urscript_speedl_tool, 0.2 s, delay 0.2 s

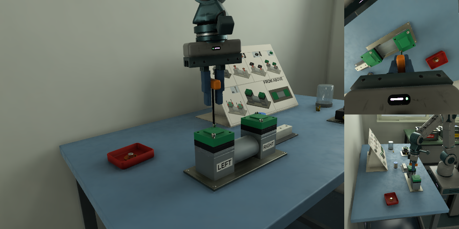R 82 112 514, 1 100 0, -98 1 -21, 15. Base. Camera 275, -2 26 96, 100 6 0

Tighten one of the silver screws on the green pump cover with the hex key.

speedl(in_tool([0.004, 0.001, 0.000, 0.00, 0.00, 0.00]), a=5)
rq_move(255)
set_base([0.000, 0.000, 0.00])
